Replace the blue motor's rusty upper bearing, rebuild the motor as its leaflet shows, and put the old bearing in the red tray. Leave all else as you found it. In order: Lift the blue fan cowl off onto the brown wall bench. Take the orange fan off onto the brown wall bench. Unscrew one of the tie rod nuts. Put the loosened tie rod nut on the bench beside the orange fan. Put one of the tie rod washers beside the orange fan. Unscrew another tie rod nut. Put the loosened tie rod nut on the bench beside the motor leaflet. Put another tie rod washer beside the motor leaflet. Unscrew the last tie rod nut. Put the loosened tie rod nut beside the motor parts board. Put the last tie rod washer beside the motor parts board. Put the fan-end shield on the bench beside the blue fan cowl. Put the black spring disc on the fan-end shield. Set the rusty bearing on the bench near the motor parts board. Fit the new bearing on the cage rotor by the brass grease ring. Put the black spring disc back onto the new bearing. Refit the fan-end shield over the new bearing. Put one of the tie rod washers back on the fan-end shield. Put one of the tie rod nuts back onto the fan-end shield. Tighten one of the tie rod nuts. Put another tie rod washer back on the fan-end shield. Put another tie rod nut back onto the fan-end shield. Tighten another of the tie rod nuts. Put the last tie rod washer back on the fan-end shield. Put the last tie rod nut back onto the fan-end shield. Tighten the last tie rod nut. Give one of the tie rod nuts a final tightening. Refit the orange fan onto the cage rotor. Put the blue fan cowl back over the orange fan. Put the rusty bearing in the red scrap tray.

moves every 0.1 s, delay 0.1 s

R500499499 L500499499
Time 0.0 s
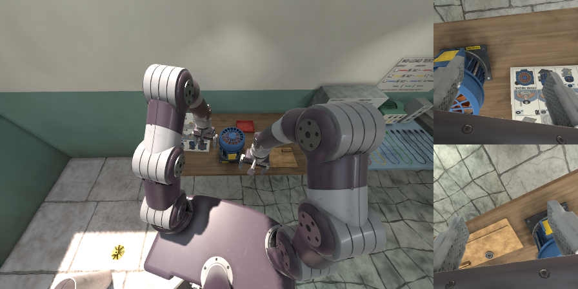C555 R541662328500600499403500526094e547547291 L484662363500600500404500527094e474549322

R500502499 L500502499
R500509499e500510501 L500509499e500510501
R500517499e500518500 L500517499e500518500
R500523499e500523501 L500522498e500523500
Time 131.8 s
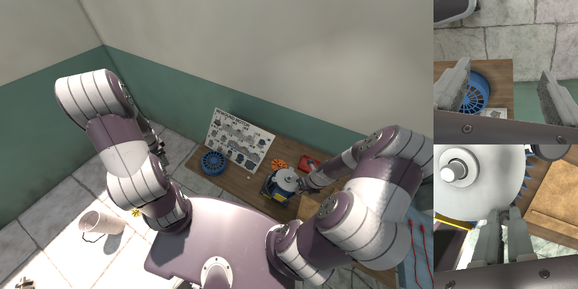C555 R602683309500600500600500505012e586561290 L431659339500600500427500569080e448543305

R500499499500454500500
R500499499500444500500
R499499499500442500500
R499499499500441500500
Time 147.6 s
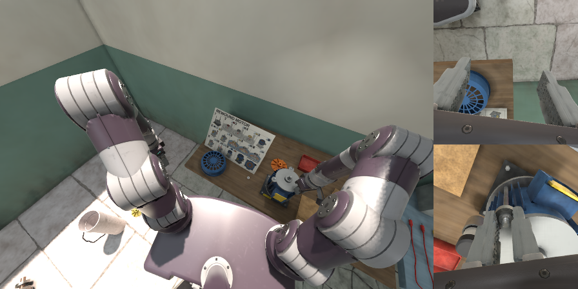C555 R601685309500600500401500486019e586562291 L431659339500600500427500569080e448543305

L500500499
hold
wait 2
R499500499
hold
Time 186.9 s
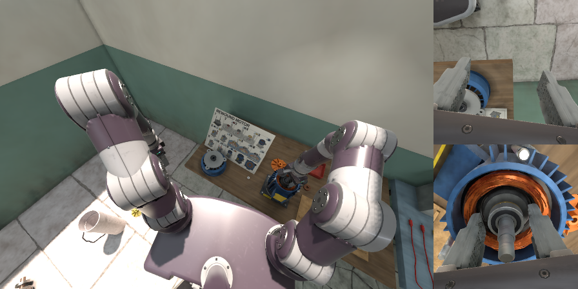C555 R593690324500600500466500594052e581569301 L431659339500600500427500569080e448543305

R500493499
R500482498
R499474498
R499470499
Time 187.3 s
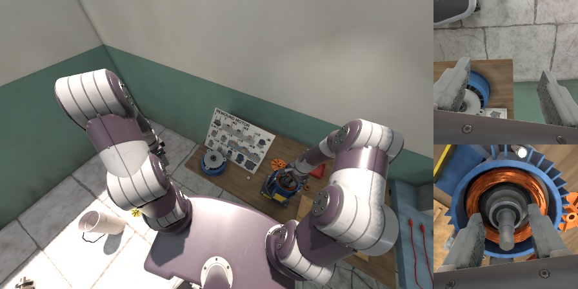C555 R593685324501600500466500594052e580566299 L431659339500600500427500569080e448543305

R498471500500499501500
R495473502500497501500
R486478505499493500503
R473484512499489500500
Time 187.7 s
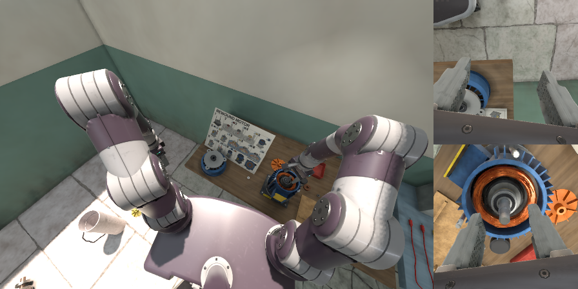C555 R591674325500600501463500593052e576558294 L431659339500600500427500569080e448543305

R459491518500485500495
R449497522500480501500
R445503524500476501500
R444507524500474501500
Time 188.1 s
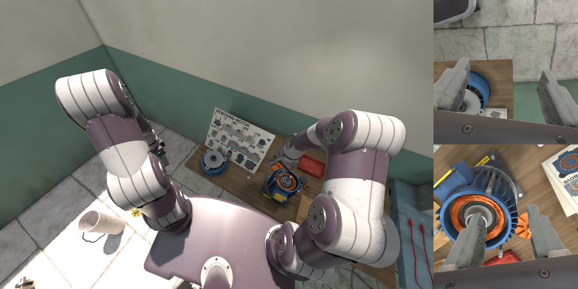C555 R573671333501600500441501581050e566555295 L431659339500600500427500569080e448543305

R444510524500472501500
R444511524500471501500
R445513524501470501500
R445515524501469502500
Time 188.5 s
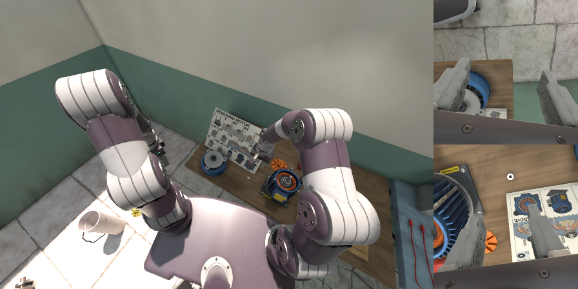C555 R550675343501600499414502550050e553560303 L431659339500600500427500569080e448543305

R445516524501470502500
R445517523500470501500
R446518523501471501500
R447520523501472501500
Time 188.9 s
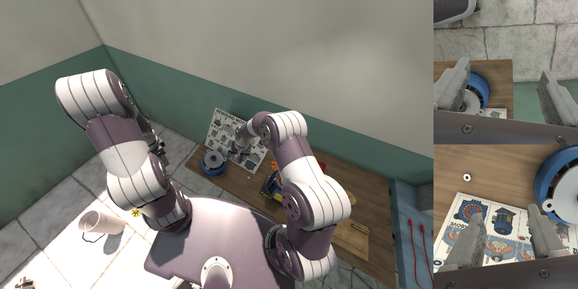C555 R527682354501600499400501508050e540570311 L431659339500600500427500569080e448543305

R448521522501473501500
R449523522501475501500
R453524520501478501500
R461524516501483501500
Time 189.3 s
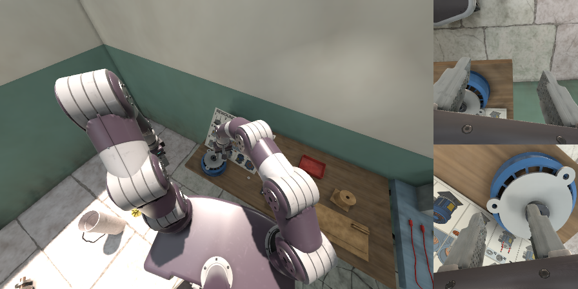C555 R505691363501600499404501471050e527585317 L431659339500600500427500569080e449543305

R472522511501488501500
R484520507501493502500
R493515503501496502500
hold
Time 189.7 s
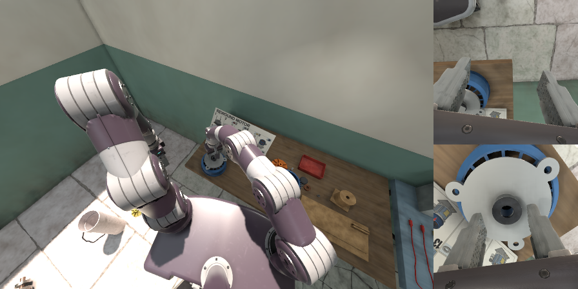C555 R494700368501600499410500456050e520600319 L432659339500600500427500569080e449543305

hold
hold
hold
R501504500
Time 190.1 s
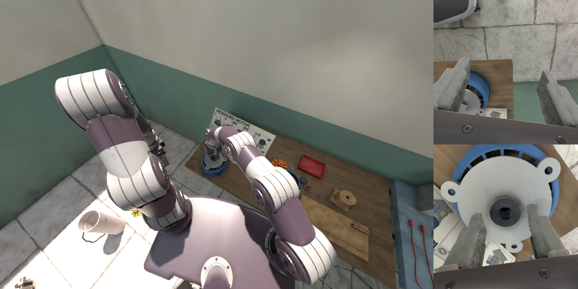C555 R494701368500600500411500455050e519601320 L432659339500600500427500569080e449543305

R501508500
R501508499
R501505499
R500504499
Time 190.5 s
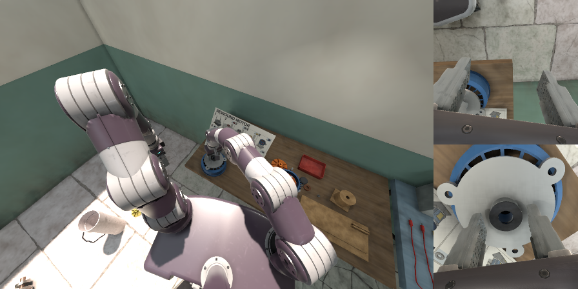C555 R494704368500600500411500455050e519604320 L432659339500600500427500569080e449543305

R500504499
hold
R501500499500500500481
hold
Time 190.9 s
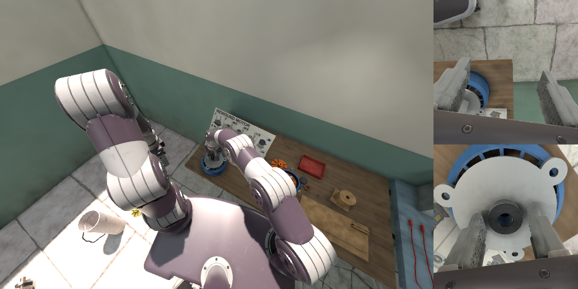C555 R494706368500600500411500455050e519606320 L432659339500600500427500569080e449543305

hold
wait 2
R501498499500500500491
R501497498
R502492498
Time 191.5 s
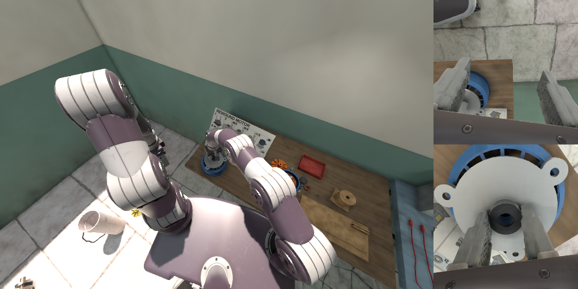C555 R494706368500600500411500455037e519606320 L432659339500600500427500569080e449543305

R505485497
R515479492
R528476486
R540473481
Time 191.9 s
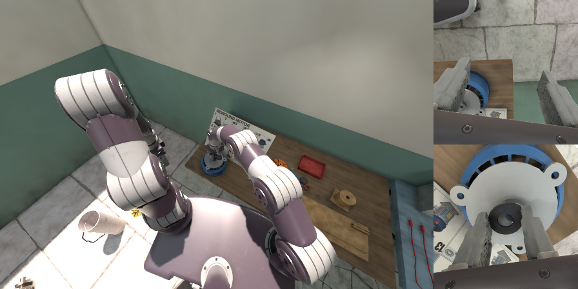C555 R498699366500600500411500455037e521599319 L432659339500600500427500569080e449543305

R549473477
R554474475
R556476474
R556478473
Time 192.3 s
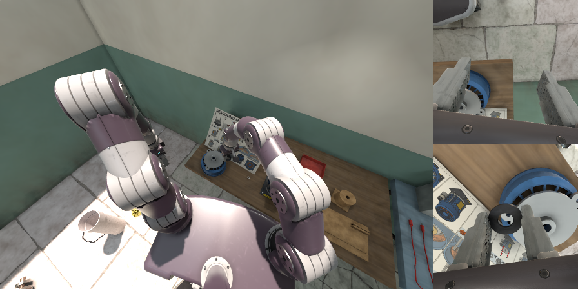C555 R519689357499600501411499455037e532580315 L431659339500600500427500569080e449543305

R557479473
R557479473
R557480473
R557481473
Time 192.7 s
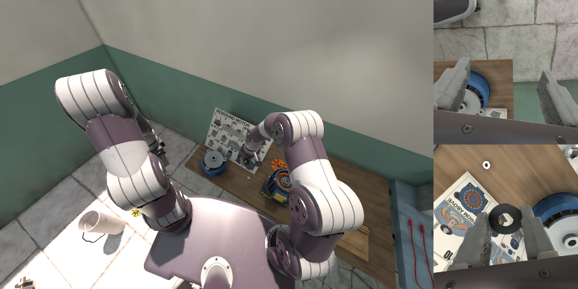C555 R542680347499600500411499455037e546567308 L431659339501600500427500569080e448543305

R557482473
R557483473
R558483473
R558484473
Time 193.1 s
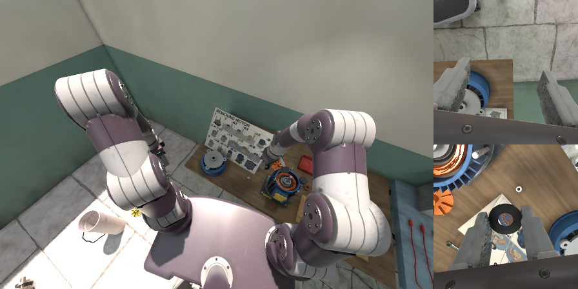C555 R566672336499600500411499455037e560558300 L431659339501600500427500569080e448543305

R555486473
R548490477
R539494482
R526499487
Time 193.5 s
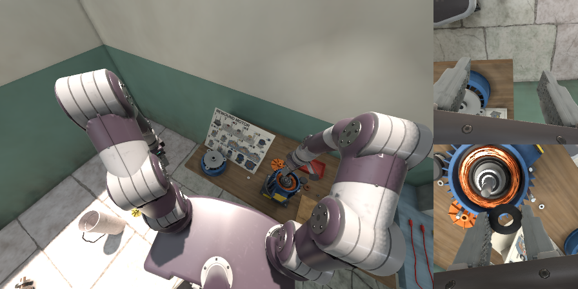C555 R587667327499600500411499455037e571553291 L431659339500600500427500569080e448543305

R515503492500500498500
R507507496
R502508499
R500507499500500500500
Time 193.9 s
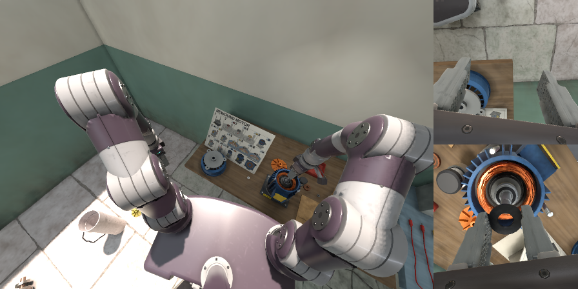C555 R593669324500600500411500455037e575554290 L431659339500600500427500569080e448543305

R500506499
hold
hold
hold
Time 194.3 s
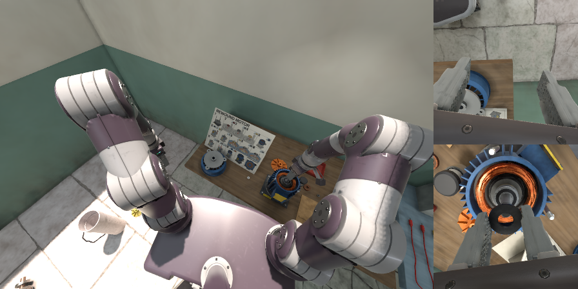C555 R593672324500600500411500455037e576556292 L431659339500600500427500569080e448543305

R500506499
R500514499
R500519499
R500519500
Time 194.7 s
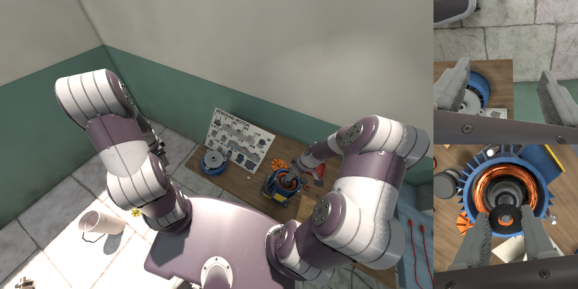C555 R593676325500600500411500455037e577558293 L431659339500600500427500569080e448543305

R500518499
R500517499
R500515499
R500513498
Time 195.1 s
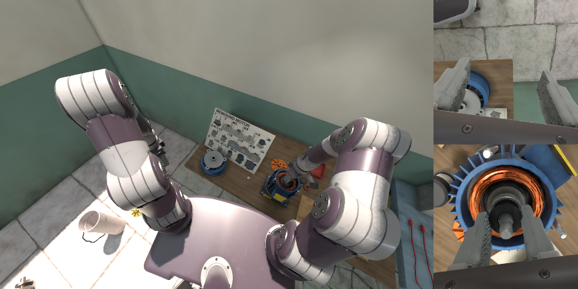C555 R593684325500600500411500455037e579563297 L431659339500600500427500569080e448543305

R500510498
R500507499
hold
hold
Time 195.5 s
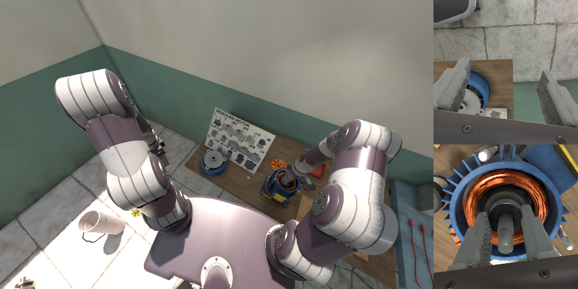C555 R593688325500600500411500455037e580567300 L431659339500600500427500569080e448543305

R500501498500500500515
hold
R500500499
hold
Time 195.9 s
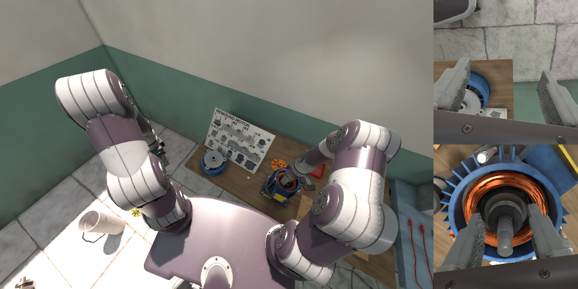C555 R593688324500600500411500455052e580567300 L431659339500600500427500569080e448543305

R500497499
R500488499
R500478499
R500472499
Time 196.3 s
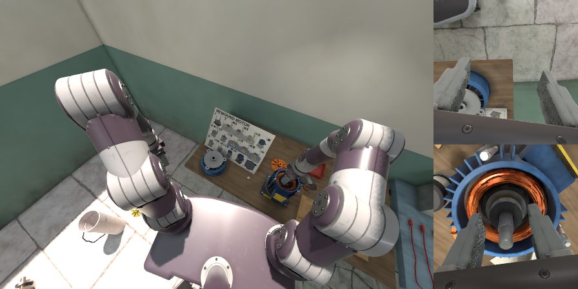C555 R593685324500600500411500455052e579566299 L431659339500600500427500569080e448543305

R499471499
R496475500
R491481503
R480487509
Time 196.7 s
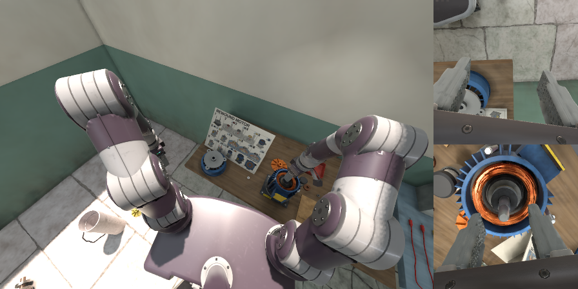C555 R592674325500600500411500455052e576558294 L431659339500600500427500569080e448543305

R468492514
R455497519
R448501523
R444504524
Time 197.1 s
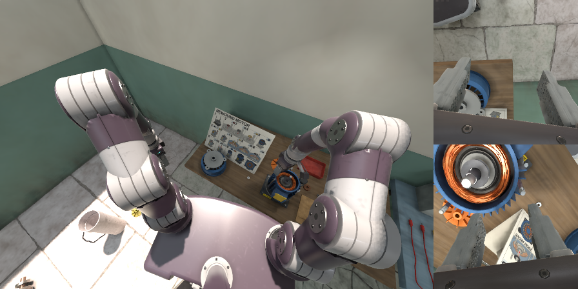C555 R577671332501600500411501455052e568555295 L431659339500600500427500569080e448543305

R443506524
R444508524
R444510524
R445511524
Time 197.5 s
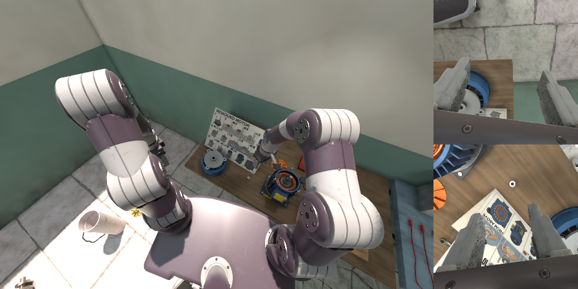C555 R553674342501600499411501455052e555559302 L431659339500600500427500569080e448543305

R444512524
R445514523
R445515523
R446517523
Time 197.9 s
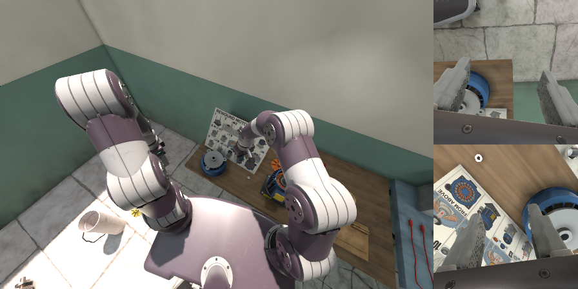C555 R530680352501600499411501455052e542567309 L431659339500600500427500569080e448543305

R447519523
R448521522
R450524522
R457527519
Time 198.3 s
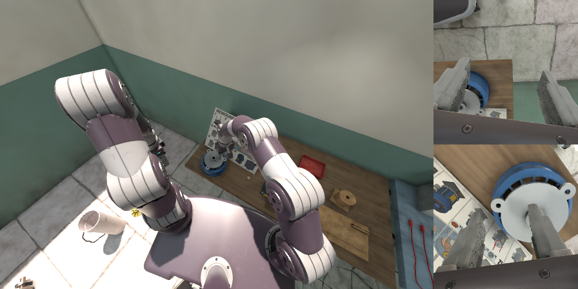C555 R507688362501600499411501455052e528581315 L431659339500600500427500569080e449543305

R465528515
R478527509
R490523504
R497513501
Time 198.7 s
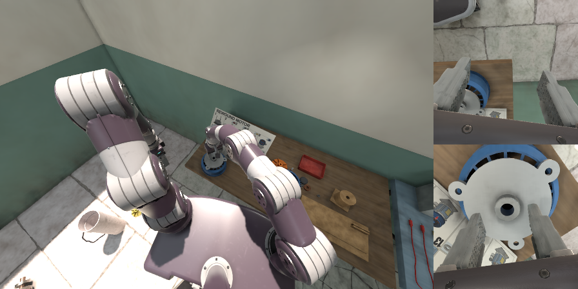C555 R495700367501600499411501455052e520599319 L432659339500600500427500569080e449543304

hold
R501500499
hold
hold
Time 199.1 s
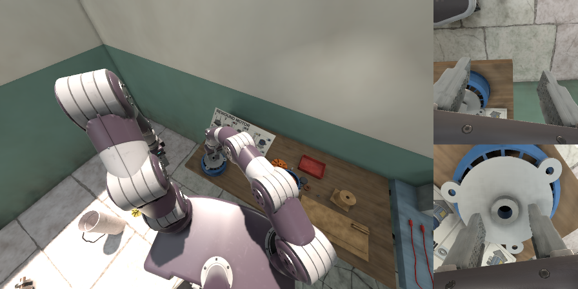C555 R494702368501600500411500455052e519602320 L432659339500600500427500569080e449543305

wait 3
R501499499
hold
hold
R501506499
R502513499
R502515499
